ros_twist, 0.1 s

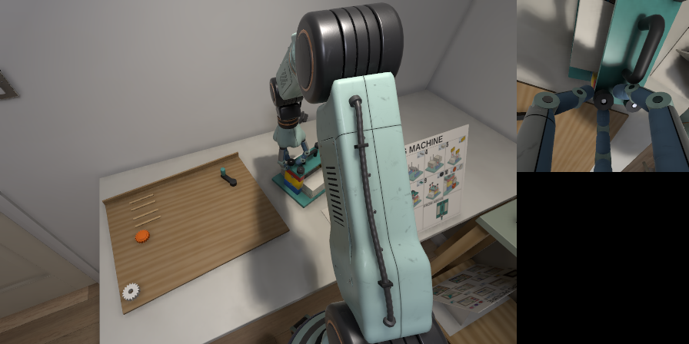R 416 -284 133, -12 -7 -99, -96 26 10, 29, tips 0 -21 146, 20 12 146, -20 12 147. Base. Head -39 48. Camera 34 161 721, 52 -42 -74, -63 -78 0

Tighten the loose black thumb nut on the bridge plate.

twist: {linear: {x: 0.014, y: 0.000, z: 0.022}, angular: {x: 0.06, y: 0.06, z: 0.53}}
gripper: {position: 0.029}
thumb: {thumb_x: 0.000, thumb_y: 0.000, thumb_z: 0.000}
index: {index_x: 0.000, index_y: 0.000, index_z: 0.000}
middle: {middle_x: 0.006, middle_y: -0.011, middle_z: -0.011}
cmd_vel: {linear: {x: 0.000, y: 0.000}, angular: {z: 0.00}}
head: {pan: 0.00, tilt: 0.00}
